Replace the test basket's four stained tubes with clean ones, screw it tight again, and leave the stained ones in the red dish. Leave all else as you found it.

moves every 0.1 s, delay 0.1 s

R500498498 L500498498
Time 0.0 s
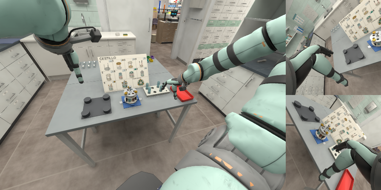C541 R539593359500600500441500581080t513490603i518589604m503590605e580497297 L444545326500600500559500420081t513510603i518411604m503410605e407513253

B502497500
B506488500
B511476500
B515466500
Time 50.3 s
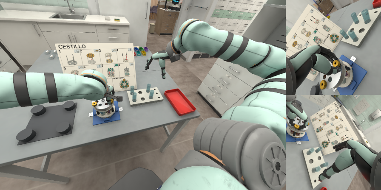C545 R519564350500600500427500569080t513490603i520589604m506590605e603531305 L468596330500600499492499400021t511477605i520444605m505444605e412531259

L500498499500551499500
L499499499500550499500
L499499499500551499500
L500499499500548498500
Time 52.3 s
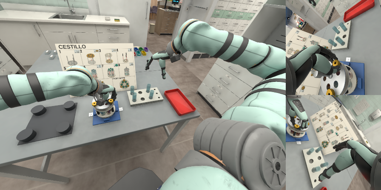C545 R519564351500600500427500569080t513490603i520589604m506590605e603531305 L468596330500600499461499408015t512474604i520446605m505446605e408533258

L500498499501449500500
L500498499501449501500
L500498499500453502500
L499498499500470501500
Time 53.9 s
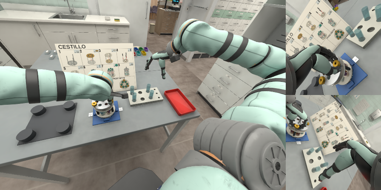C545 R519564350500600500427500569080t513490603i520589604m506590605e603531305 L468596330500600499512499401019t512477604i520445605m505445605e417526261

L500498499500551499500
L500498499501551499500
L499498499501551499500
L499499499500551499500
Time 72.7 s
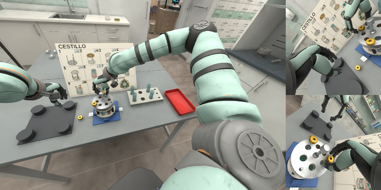C545 R455596343500600500401500514030t513518605i520560605m506561605e545521335 L420585319500600500522500402030t512481604i520439605m505439605e391517233

L453481487499496500500
L457483488499497500500
L468487491500498500500
L479490494500498501500
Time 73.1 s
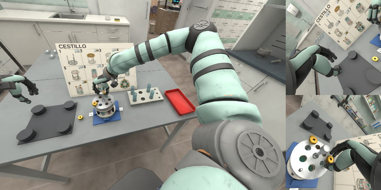C545 R455596343500600500401500514030t513518605i520560605m506561605e545521335 L400576314501600500527500404030t512481604i520439605m505439605e386516221

L490494496
L497497498
hold
hold
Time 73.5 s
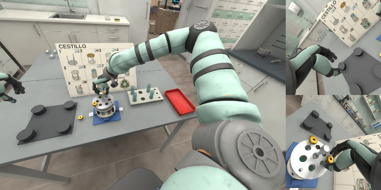C545 R455596343500600500401500514030t513518605i520560605m506561605e545521335 L393574313500600500528500404030t512481604i520439605m505439605e384516218

hold
hold
L502498499
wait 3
Rt500506500i500495500m500495500
hold
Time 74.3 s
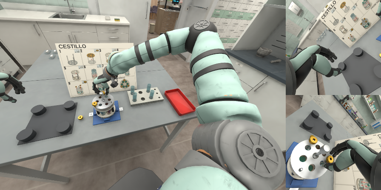C545 R455596343500600500401500514030t513518605i520560605m506561605e545521335 L394574313500600500528500404030t512481604i520439605m505439605e384516218

Rt500506500i500495500m500495500
Rt500505500i500495500m500495500
Rt500502499i500499499m500499499
R501499499500499500500t500506498i500498499m500498499
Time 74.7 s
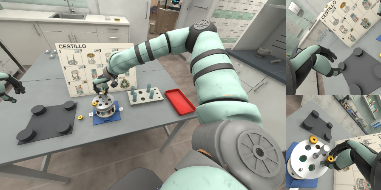C545 R455596343500600500401500514018t513524605i520555606m506555605e545521335 L394574313500600500528500404030t512481604i520439605m505439605e384516218

Rt501510497i499497499m500497498
R500498499500496500500i499496499
R500498499501482499500t501510497i499495499m499496499
R500499500501466499500
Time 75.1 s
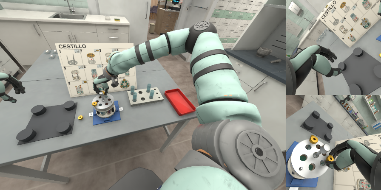C545 R455596343500600499401500511016t513525604i520554605m506554604e546522335 L394574313500600500528500404030t512481604i520439605m505439605e384516218

R500499500500459501500m500496499
R500498499499457501500t499509498i500495499
R500498499499457500500t498509498
R500498498500457500500e470534502
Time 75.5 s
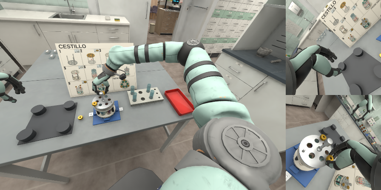C545 R455596344500600500410500456015t515526604i520554605m505553605e544537339 L394574313500600500528500404030t512481604i520439605m505439605e384516218

R500498498500457500500e465538499
R500499499500461500500e462532495
R500499499500476500500 L501499499
R501499498500491500500
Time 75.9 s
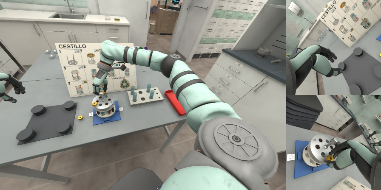C545 R455596344500600500453500412015t514526604i520554605m505553605e531551339 L394574313500600500528500404030t512481604i520439605m505439605e385516218

hold
hold
Rt499507498i499496499m500497499e496505499
R501499499500505500500t500502500i500499500m500499500
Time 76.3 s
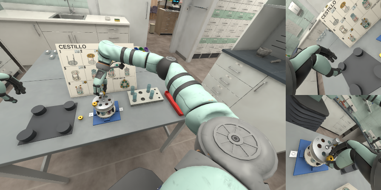C545 R455596344499600500460499408015t513526604i520554605m505553605e529552338 L394574313500600500528500404030t512481604i520439605m505439605e384516219

R501499499500523499500t500499500i500501500m500501500e519509503
R501499499500541499500t500499500i500501500m500501500
R501498499500549500500t500499500i500502500m500502500
R502498499501551501500t501499500i500502500m500502500
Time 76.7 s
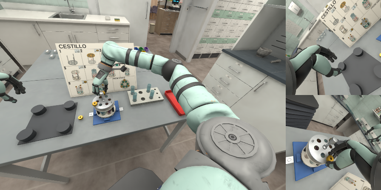C545 R455596343501600500432501426018t513523605i520555605m506555605e538554340 L394574313500600500528500404030t512481604i520439605m505439605e385516218

R502498499501551501500i500502500
R500498498500550501500
R500498498500550501500t500499500
R500498498500550501500
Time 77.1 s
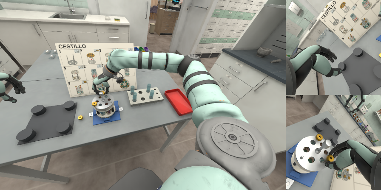C545 R455596344501600500400501494021t514523605i520557605m506556605e551547340 L394574313500600500528500404030t512481604i520439605m505439605e384516219

R500498498500551501500t499499500
R500498499501548501500
R499497499501530501500
R500497499501510500500
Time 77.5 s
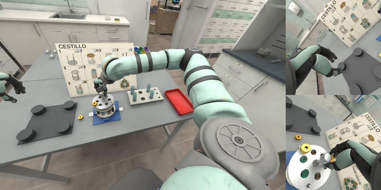C545 R455596343500600499423500564022t513522605i520557605m506557605e547541339 L394574313500600500528500404030t512481604i520439605m505439605e384516219

R501498500
hold
Rt500504500i500496500m500497500
Rt500505500i500494500m500495500
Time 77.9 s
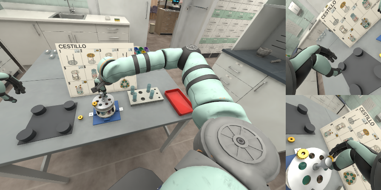C545 R455596343500600500429500571022t513522605i520557605m506557605e545540339 L394574313500600500528500404030t512481604i520439605m505439605e384516219

Rt500503500i499499500m500499500
R501499499500499500500t500506498i499499499m500499499
R501499499500495500500t501510496i499497498m500497498
R501499499500478500500t501511496i499496498
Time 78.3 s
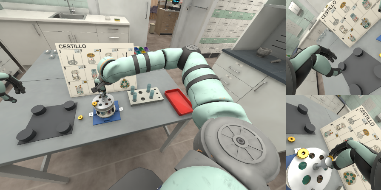C545 R455596343500600500429500570017t513524605i520554605m506554605e546540339 L394574313500600500528500404030t512481604i520439605m505439605e384516219

R501499499500460500500i499495499m500496498
R501498500500451500500t500510498
R500498500500449500500t500509498i500495499
R500498500500449501500
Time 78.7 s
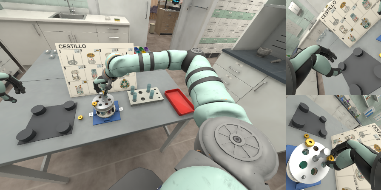C545 R455596343501600500403501526015t513526604i519554605m506554604e551543339 L394574313500600500528500404030t512481604i520439605m505439605e384516218

R500499500500450501500
R500499499499449500500
R500499499499449500500
R500499499500449500500
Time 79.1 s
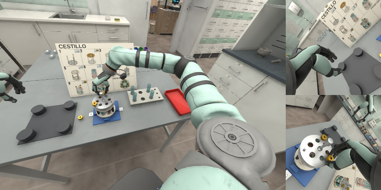C545 R455596344500600500413501451015t513526604i520554605m506554604e545551340 L394574313500600500528500404030t512481604i520439605m505439605e384516219

R500498498500452500500
R500498498500470500500
R500499498500489500500
hold
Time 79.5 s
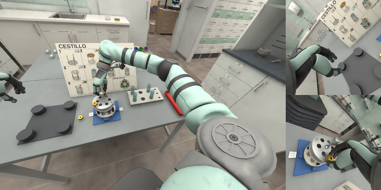C545 R455596344499600499458499409015t514526604i520554605m506554604e530554338 L394574313500600500528500404030t512481604i520439605m505439605e385516218

hold
hold
hold
R501498498500501499500t500505499i499497500m500498500
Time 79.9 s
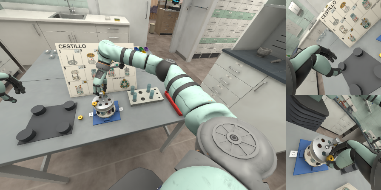C545 R455596344499600500460499408015t514526604i520554605m506554604e529554338 L394574313500600500528500404030t512481604i520439605m505439605e384516218

R501498499500505500500t500501500i500501500m500500501
R501499499501523500500t500499500m500501500e519498504
R501499499501541500500t500499500i500502500m500502500
R502498499500549500500t500499500
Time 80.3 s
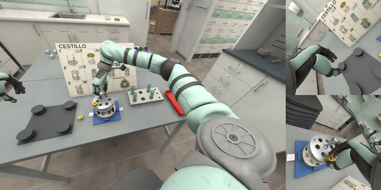C545 R455596344501600500439501421018t513524605i520555605m506555605e534553339 L394574313500600500528500404030t512481604i520439605m505439605e385516218

R502498499500551501500i500501500m500501500
R501498498500551501500
R500497498500550501500
R500498498500550501500
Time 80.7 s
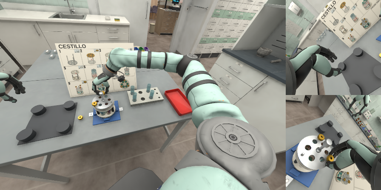C545 R455596344501600500401501485020t513524605i520557605m506556605e549548340 L394574313500600500528500404030t512481604i520439605m505439605e384516218

R500498498500550501500t500499500m500499500
R500498498500550501500t500498500
R499497499501548501500m499500500e477485499
R499497499501530501500
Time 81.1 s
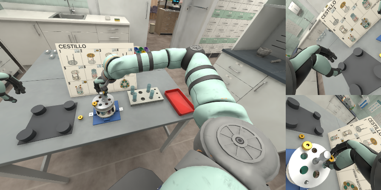C545 R455596343500600499418501557021t513523605i520557605m506556605e549540339 L394574313500600500528500404030t512481604i520439605m505439605e384516219

hold
R501498499501502500500m500501500
hold
hold
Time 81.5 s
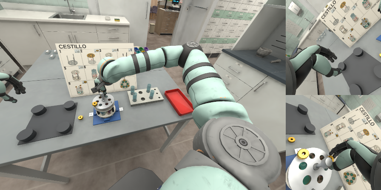C545 R455596343500600500429500571022t513522605i520557605m505557605e545537339 L394574313500600500528500404030t512481604i520439605m505439605e384516219

Rt500503500i500497500m500498500
Rt500505500i500495500m500496500
R501499499500499500500m500496500
R501499499500495500500t500502499i499499500m501500500
R501499499500478499500t500506498i499498499m500499499
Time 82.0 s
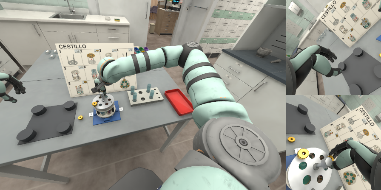C545 R455596343500600500429500570017t513524605i521554606m505554605e545537339 L394574313500600500528500404030t512481604i520439605m505439605e384516219

R501499499500459499500t501510497i499496498m500497498
R501499500500451500500t501510497i499495498m500496498
R501498501499450501500i499495499m500495499
R500498501499449501500t499509498
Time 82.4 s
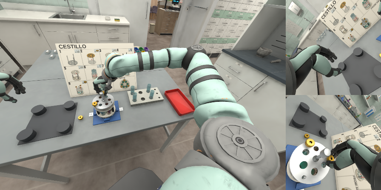C545 R455596343502600500403501526015t514526604i520554605m505554604e551540339 L394574313500600500528500404030t512481604i520439605m505439605e384516219

R500498500500449501500
R500498500500449501500t498508498i499494498
R500499500499449501500
R499499499499448500500
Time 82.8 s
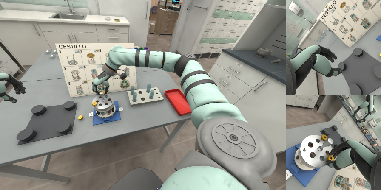C545 R455596344501600501412501452015t514527604i520554605m505554605e545549340 L394574313500600500528500404030t512481604i520439605m505439605e384516219

R499498499500452500500
R500498499500470500500
hold
hold
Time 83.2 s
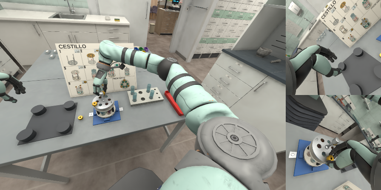C545 R455596344500600499459499409015t514526604i520554605m505554605e530553339 L394574313500600500528500404030t512481604i520439605m505439605e385516219

hold
Rt498505498i500496499m500498498
R500498499500505500500t499502500i500499500m500499500
R500498499500523500500t500499500i500501500m500501500
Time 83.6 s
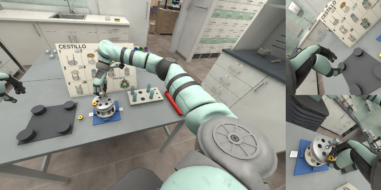C545 R455596344500600500460500408015t514526604i520554605m505554605e529553338 L394574313500600500528500404030t512481604i520439605m505439605e384516219

R501499499500541500500t500499500i500501500
R502499499500549500500t500499500i500502500m500502500
R502498498500550501500m500502500
R501498498500550501500
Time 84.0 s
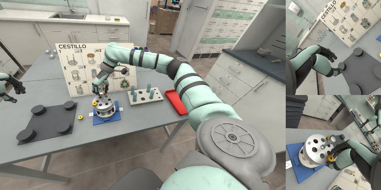C545 R455596344501600500419501441019t514524605i520556605m505555605e542552340 L394574313500600500528500404030t512481604i520439605m505439605e384516218

R500498498500551501500
R500498498500551501500t500499500
R500498498500550500500
R500498498500550500500t500499500
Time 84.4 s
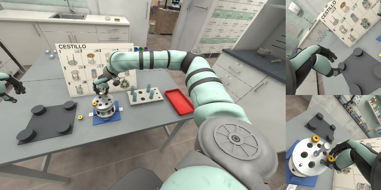C545 R455596344501600500401501514020t514523605i520557605m505557605e551543339 L394574313500600500528500404030t512481604i520439605m505439605e384516219

R500498499501547501500
R500498499502530501500t499499500
R500498499501511500500
hold
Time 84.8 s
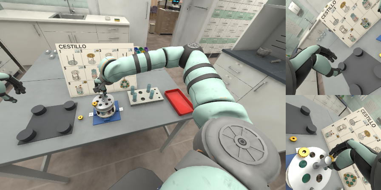C545 R455596343499600500428500569021t513523605i520557605m505557605e546538339 L394574313500600500528500404030t512481604i520439605m505439605e385516219

hold
hold
hold
Rt500505500i500495500m500495500
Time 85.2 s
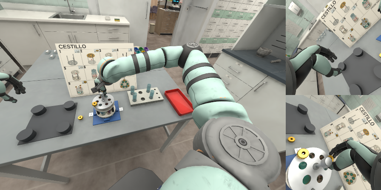C545 R455596343500600500429500571022t513522605i520557605m505557605e545538339 L394574313500600500528500404030t512481604i520439605m505439605e384516219

hold
R501499499500499500500t500502500i500498500m500498500
R501499499500495500500t500504498i499499499m500500499
R501499499500478500500t501509497i499497498m500498498
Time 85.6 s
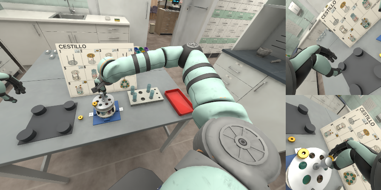C545 R455596343500600500428500569017t513524605i520554606m505554605e545538339 L394574313500600500528500404030t512481604i520439605m505439605e384516219

R501499499500460500500t501511497i499495498m500496498
R501499500500451500500
R501498501500449500500
R500498500500449501500t499508498
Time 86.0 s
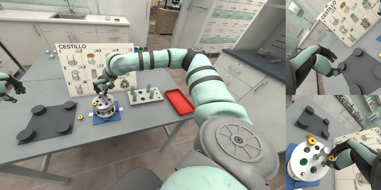C545 R455596343501600500401501517015t514526604i520554605m505554605e551541339 L394574313500600500528500404030t512481604i520439605m505439605e384516219

R500499500500449501500
R500499500499449501500
R500498499499449500500
R500499499500448500500
